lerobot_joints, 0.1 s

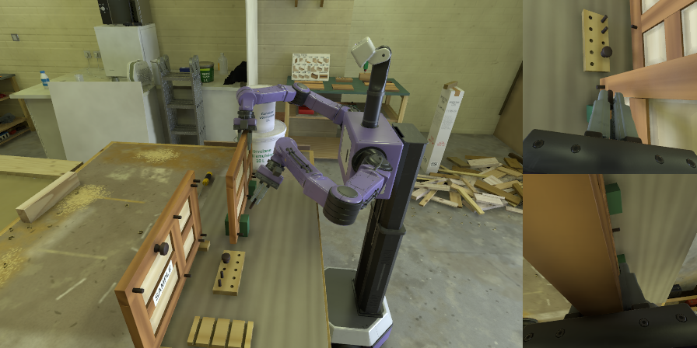R joints 112 19 83 72 95 95 114, 554 11 284, 0 38 -93, -100 0 0, 28. L joints 105 66 84 131 15 129 98, 475 297 214, 47 43 -77, 88 -21 42, 9. Torso joints 787. Base. Camera 363 1205 866, 9 -86 -51, -100 -10 0
{"right_j1.pos": 112.3, "right_j2.pos": 19.2, "right_j3.pos": 82.6, "right_j4.pos": 71.9, "right_j5.pos": 95.1, "right_j6.pos": 94.5, "right_j7.pos": 113.6, "right_grip.pos": 30, "left_j1.pos": 104.9, "left_j2.pos": 65.6, "left_j3.pos": 84.4, "left_j4.pos": 130.7, "left_j5.pos": 15.3, "left_j6.pos": 128.6, "left_j7.pos": 97.6, "left_grip.pos": 9, "t1.pos": 787.2, "forward.pos": 0.0, "left.pos": 0.0, "turn_left.pos": 0.0}

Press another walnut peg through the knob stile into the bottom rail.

{"right_j1.pos": 110.7, "right_j2.pos": 19.2, "right_j3.pos": 82.6, "right_j4.pos": 71.9, "right_j5.pos": 95.3, "right_j6.pos": 93.1, "right_j7.pos": 113.7, "right_grip.pos": 19, "left_j1.pos": 107.0, "left_j2.pos": 54.3, "left_j3.pos": 83.0, "left_j4.pos": 133.0, "left_j5.pos": 8.3, "left_j6.pos": 133.5, "left_j7.pos": 105.7, "left_grip.pos": 0, "t1.pos": 786.4, "forward.pos": 0.0, "left.pos": 0.0, "turn_left.pos": 0.0}
